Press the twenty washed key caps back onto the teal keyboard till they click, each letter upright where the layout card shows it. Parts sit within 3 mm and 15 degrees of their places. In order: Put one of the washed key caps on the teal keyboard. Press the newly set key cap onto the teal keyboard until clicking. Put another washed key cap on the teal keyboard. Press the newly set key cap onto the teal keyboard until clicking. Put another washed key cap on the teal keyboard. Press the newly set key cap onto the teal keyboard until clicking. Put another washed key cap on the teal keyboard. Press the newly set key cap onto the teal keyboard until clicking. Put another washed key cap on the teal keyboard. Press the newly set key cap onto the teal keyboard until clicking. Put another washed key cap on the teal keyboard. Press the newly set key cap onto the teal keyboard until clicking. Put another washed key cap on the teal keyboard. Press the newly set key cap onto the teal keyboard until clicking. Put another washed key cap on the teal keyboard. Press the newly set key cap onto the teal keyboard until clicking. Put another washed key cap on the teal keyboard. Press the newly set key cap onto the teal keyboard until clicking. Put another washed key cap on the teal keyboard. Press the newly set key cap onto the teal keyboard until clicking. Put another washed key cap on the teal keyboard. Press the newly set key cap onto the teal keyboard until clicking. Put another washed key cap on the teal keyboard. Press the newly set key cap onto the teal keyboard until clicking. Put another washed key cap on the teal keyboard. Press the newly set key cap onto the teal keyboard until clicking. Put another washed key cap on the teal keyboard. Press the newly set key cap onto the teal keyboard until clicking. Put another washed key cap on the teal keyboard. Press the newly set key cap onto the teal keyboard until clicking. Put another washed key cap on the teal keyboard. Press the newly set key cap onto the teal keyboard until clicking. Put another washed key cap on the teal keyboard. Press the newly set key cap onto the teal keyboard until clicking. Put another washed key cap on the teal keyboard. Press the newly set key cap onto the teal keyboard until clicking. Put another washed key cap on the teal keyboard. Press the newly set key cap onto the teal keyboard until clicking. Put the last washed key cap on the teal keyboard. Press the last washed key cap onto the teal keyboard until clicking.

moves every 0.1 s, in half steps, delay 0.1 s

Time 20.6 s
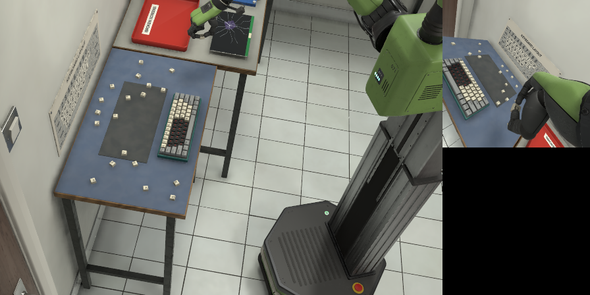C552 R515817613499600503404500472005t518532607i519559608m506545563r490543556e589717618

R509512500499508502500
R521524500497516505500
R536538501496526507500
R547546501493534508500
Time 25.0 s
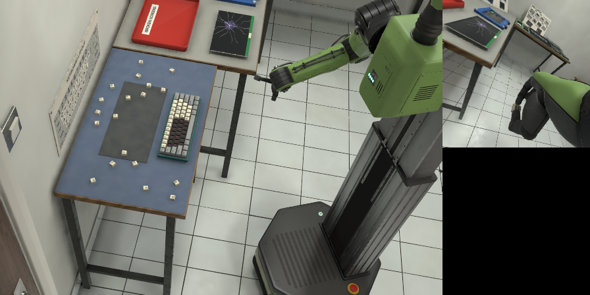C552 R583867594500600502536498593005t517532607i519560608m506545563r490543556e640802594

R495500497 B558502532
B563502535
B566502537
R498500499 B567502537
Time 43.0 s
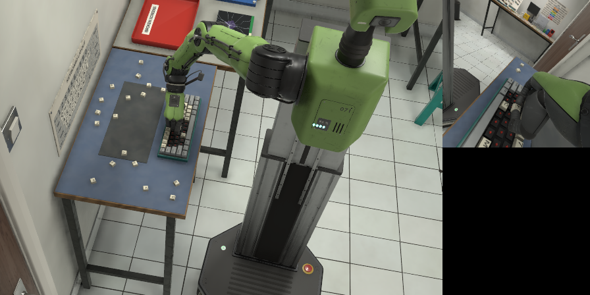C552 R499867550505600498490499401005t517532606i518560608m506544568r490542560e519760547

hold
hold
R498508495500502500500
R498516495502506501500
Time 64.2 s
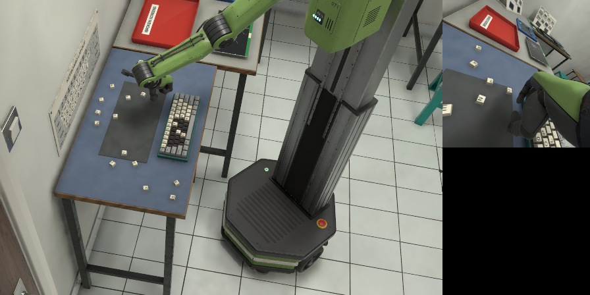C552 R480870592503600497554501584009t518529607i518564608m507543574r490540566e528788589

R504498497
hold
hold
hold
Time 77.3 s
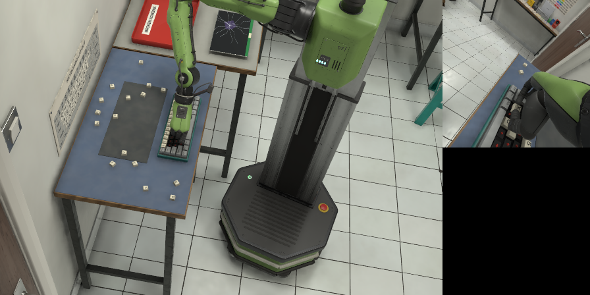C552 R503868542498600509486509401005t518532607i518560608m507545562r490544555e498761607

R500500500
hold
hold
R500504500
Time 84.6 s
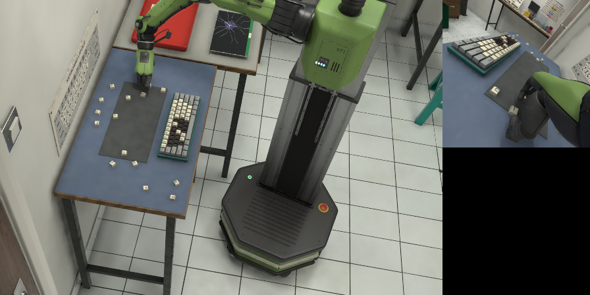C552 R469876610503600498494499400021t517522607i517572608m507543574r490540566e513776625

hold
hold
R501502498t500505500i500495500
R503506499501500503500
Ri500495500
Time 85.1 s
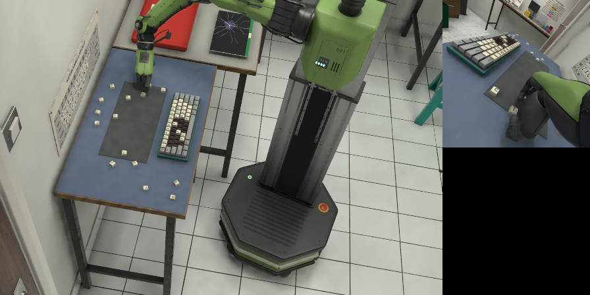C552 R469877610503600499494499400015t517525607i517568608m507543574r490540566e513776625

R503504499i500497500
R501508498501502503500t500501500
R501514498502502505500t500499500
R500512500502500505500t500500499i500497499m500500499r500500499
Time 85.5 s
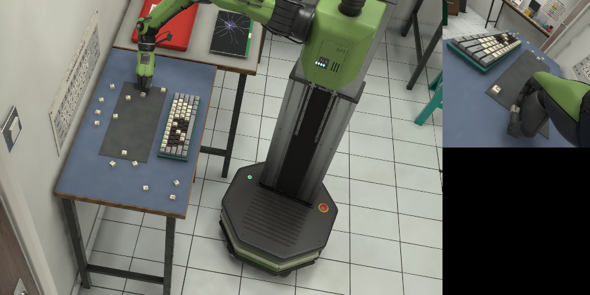C552 R469878610501600499493499400012t517527607i517566608m507543574r490540566e513776626

R502508501t501501500i500500501m499500500r500499500
R500504500501500503500i500501500
R500502500i500501500m500500501r500500501
hold
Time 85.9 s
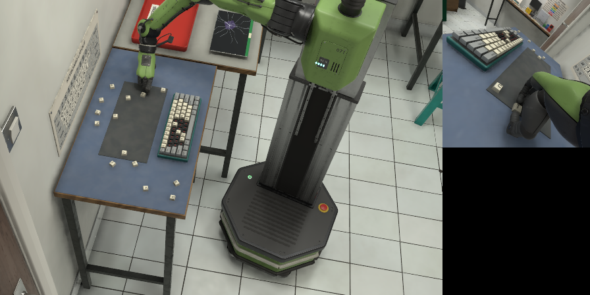C552 R469880610498600500493500400012t518528607i518565608m506543574r490540566e514777626

Rt500504500i501496500
Rt500505499i501495500
Ri500495500
Rt500503500i500495500
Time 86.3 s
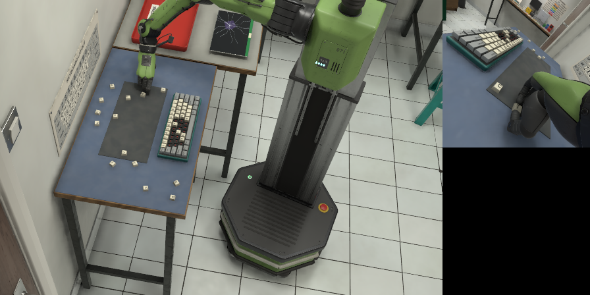C552 R469880610498600500493500400006t518532606i518562608m506543574r490540566e514777626

Ri500495500
Rt500499499i500498499r500500499
Rt500502497i501497497m500500497r500500497
Ri501497497
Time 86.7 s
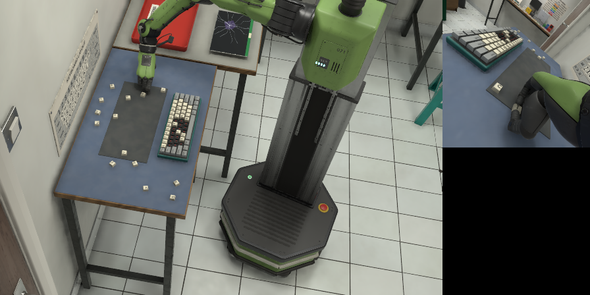C552 R469880610498600500493500400005t518531606i518560608m507543574r490540565e514777626

Rt500505498i501495498m500500497r500500497
Rm500500497r500500497
Rm500500497r500500497
Rm500500497r500500497
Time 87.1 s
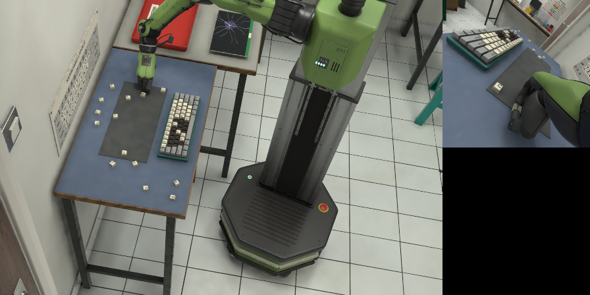C552 R469880610498600500493500400004t518532606i518560608m507543570r490540562e514777626

hold
R500498500m500500497r500501497
R500484500498498495500
R496470498497496489500
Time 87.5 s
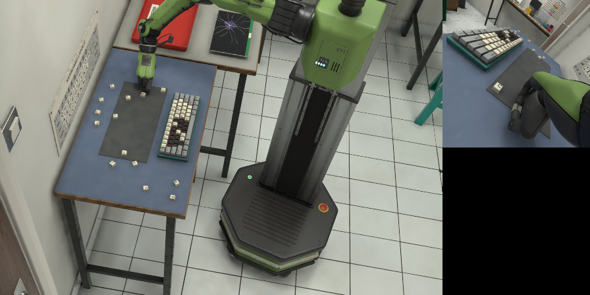C552 R469879610500600499494499400004t518532606i518560608m507543566r490541558e513777626

R480466478498504487500m500500497r500501498
R464470453499516486500
R456480426501526487500
R457492408502530492500m500501499r499501499
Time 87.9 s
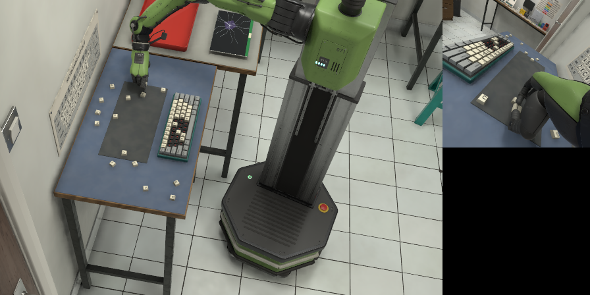C552 R465873604508600498487499401004t518532606i518560608m507543564r490542556e510774623

R462500399502530496500
R465502397503532499500
R474502397504534500500
R482500396504536502500
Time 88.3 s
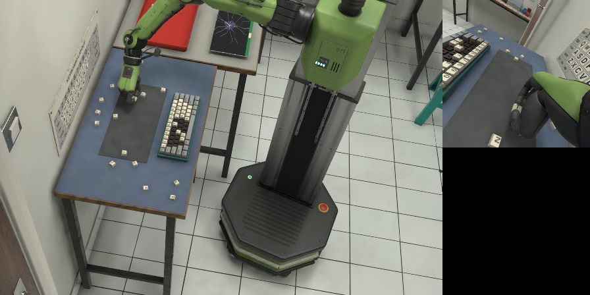C552 R457873583511599498464502407005t518532606i518560608m507544563r489543555e505771617

R492502402503538504500
R502500410502538505500
R512500420500536509500
R522498430501534510500
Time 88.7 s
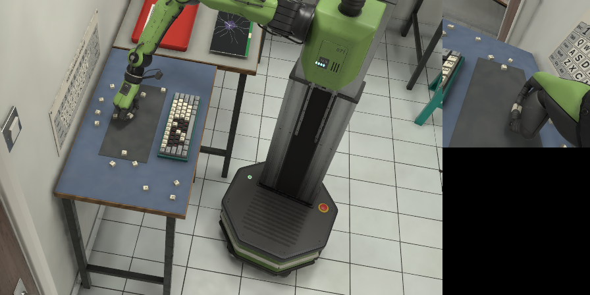C552 R456873561507600497438502422005t518532606i518560608m507544563r489543555e501767611

R533496440500534512500
R538490448499534513500
R543486460498536512500
R550482468496536511500
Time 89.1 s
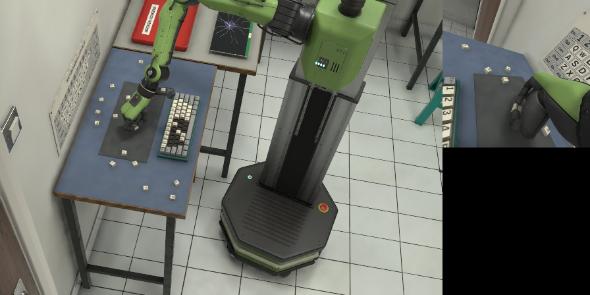C552 R464871549498600497420496440005t518532606i518560608m507544563r489543555e501768611

R555480475494536511500
R554480480494534511500
R551484487495534509500
R549488490497532505500
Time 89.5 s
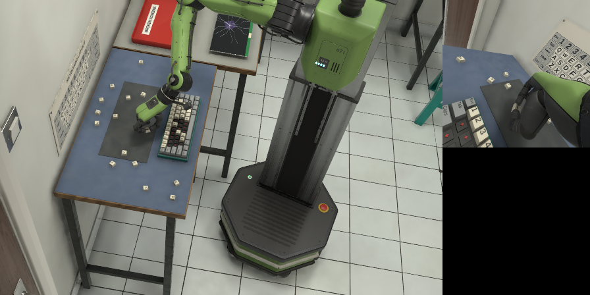C552 R475867545489599494408488463005t518532606i518560608m507544563r489543555e507779617

R545492493497530501500
R541496493498528499500
R540502490500530496500
R541504488502530492500
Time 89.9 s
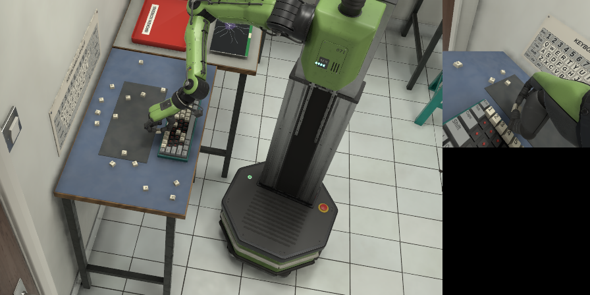C552 R483866543488599495403488481005t518532606i518560608m507544563r489543555e515791620

R544506486503532490500
R544506483504532489500
R534504484504526489500
R520500488502518492500
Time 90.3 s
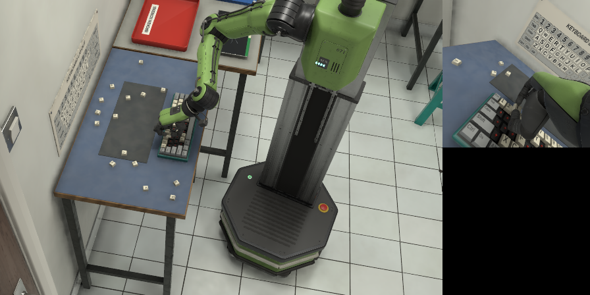C552 R492867540496600499400496504005t518532606i518560608m507544563r489543555e527810615

R510500494
R504500497501502498500
hold
hold
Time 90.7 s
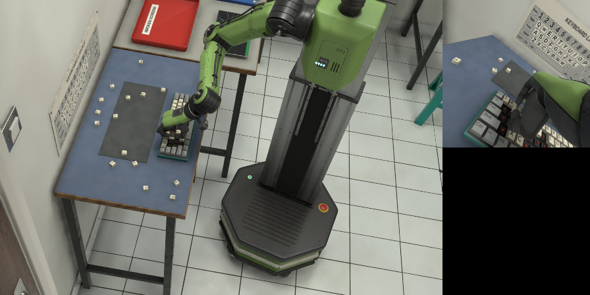C552 R494867539498600500400498509005t518532606i518560608m507544563r489543555e531815611

B499500499
B493500491
B483500478
R502498505 B478501470
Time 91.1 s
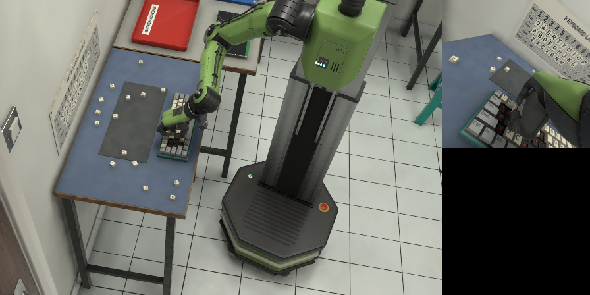C552 R494868542498600501401498511005t518532606i518560608m507544563r489543555e531815613

B483500477
hold
hold
hold
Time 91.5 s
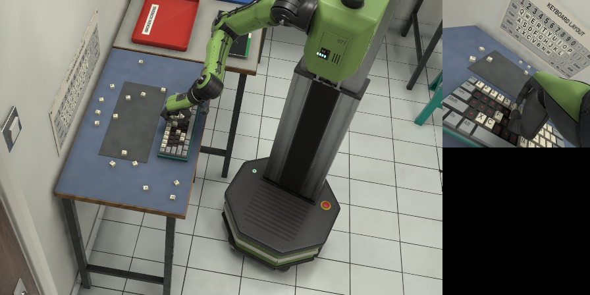C552 R496867556498600500401498516005t518532606i518560608m507544563r489543555e537815624

hold
hold
hold
hold
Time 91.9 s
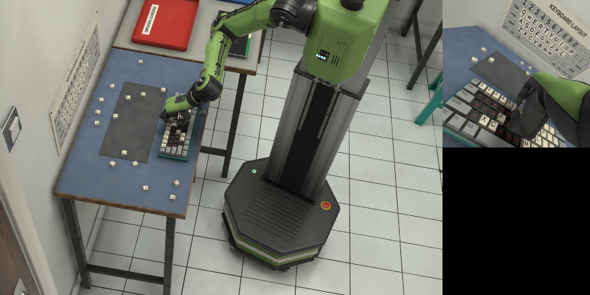C552 R496867555498600500401498516005t518532606i518560608m507544563r489543555e537815624

hold
R498508499
R498516504498500499500
R499520502496500498500
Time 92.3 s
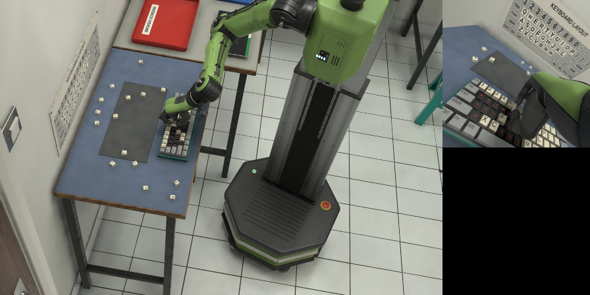C552 R495869555499600500401499516005t518532606i518560608m507544563r489543555e537816624

R500520500
R500518500499500497500
R500512500
R500506500
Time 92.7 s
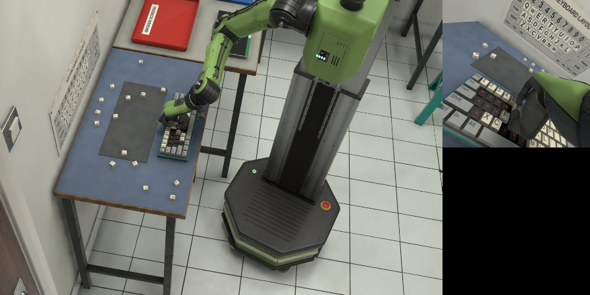C552 R495873555500600499401501516005t518532606i518560608m507544563r489543555e539817624

R500504500
hold
hold
hold
Rt500502499i500497498
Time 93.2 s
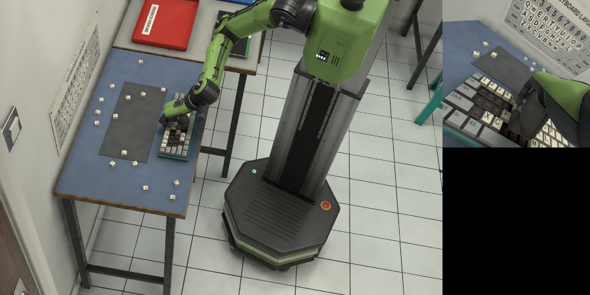C552 R495873555501600499401501516005t518532606i518560608m507544563r489543555e539817624

Rt499500500i500499500
Rt500498500i500502500
Rt500496501i500503500
Rt501496500i500504500
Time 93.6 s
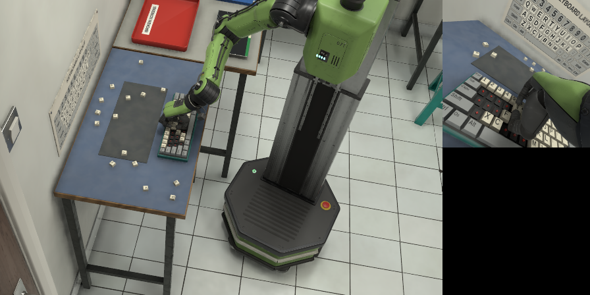C552 R495873555501600499401501516007t517531607i518562608m507544563r489543555e539817624

Rt500499500m500499504r500499504
Rm500499506r500499505
Rm500500506r500500506
Rm500500506r501499505
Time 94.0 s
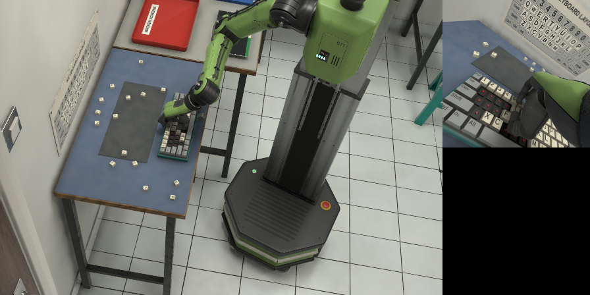C552 R495873555501600499401501516010t518529607i518564608m507543568r489542560e539817624

R500494500m500500505r501499505
R510492499500500500500m500500504r501498504
R527494501499498497500
R531500501498498495500
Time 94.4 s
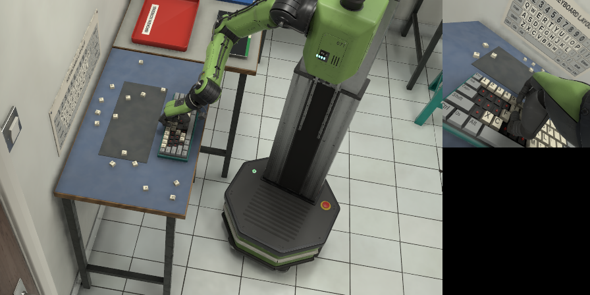C552 R496872555501600499401501516009t518529607i518564608m507543573r490540565e539817624

R520506502m500500501
R506510501
R500510500499498497500
R500510500i499500500
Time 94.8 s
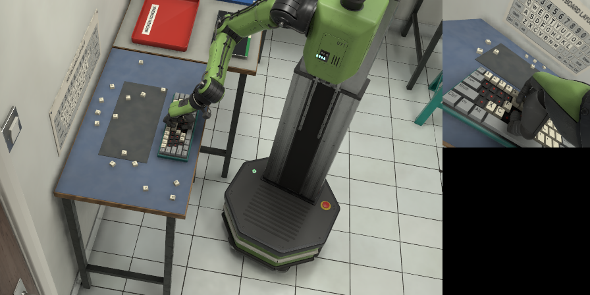C552 R500873555503600498401503515009t518529607i518564608m507544574r490540566e541817625

R500512500
R502512501i499501501
R502512501
hold
hold
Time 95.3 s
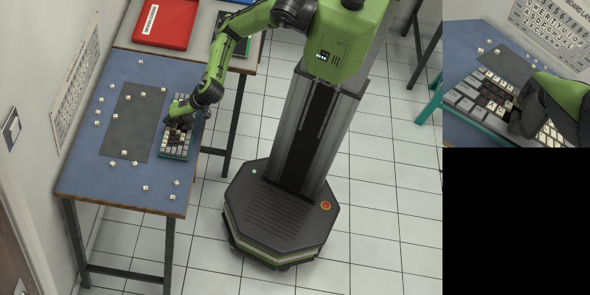C552 R500874555503600497401503514009t518530607i518564606m507544574r490540566e541817625

R502490501502500501500
R499472502502498505500t500495500i499506503
R485468506500490509500t499492501i499508501
R472476514498482512500i499506499
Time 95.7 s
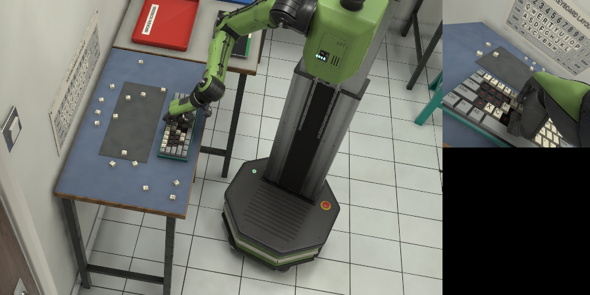C552 R499870555501600498401501513013t518527607i517568609m507544574r490540566e539816626

R458482518499474515500t499497500
R448486520499470513500t500499499i500500499
R445490518500470512500
R444494515501472510500
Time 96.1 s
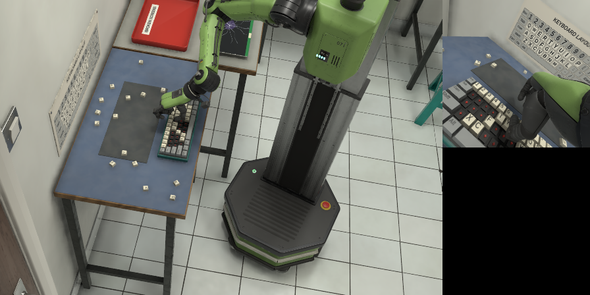C552 R489867559491600496401491494020t517522607i517572607m507544574r490540566e529801633

R445500513503472506500
R445506513504472502500
R440514517504468497500
R432520524505464496500
